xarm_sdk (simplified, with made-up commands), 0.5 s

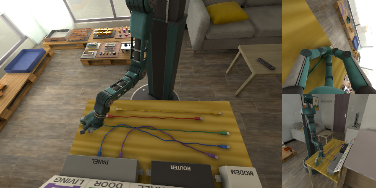R 567 -103 27, 39 -69 -61, -60 -70 40, 6, tips 0 -15 152, 2 1 149, -14 8 151. Base. Camera 574 367 684, -42 -39 -82, -57 82 -10
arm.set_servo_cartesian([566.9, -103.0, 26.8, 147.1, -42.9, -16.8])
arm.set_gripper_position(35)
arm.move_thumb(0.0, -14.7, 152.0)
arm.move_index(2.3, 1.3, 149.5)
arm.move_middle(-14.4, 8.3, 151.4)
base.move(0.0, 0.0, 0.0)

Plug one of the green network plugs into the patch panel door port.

arm.set_servo_cartesian([588.4, -84.2, 71.8, 145.1, -44.2, 12.7])
arm.set_gripper_position(2)
arm.move_thumb(0.0, -6.7, 148.0)
arm.move_index(-1.7, -0.7, 146.5)
arm.move_middle(-5.2, 2.2, 147.3)
base.move(0.1, 0.0, 0.0)
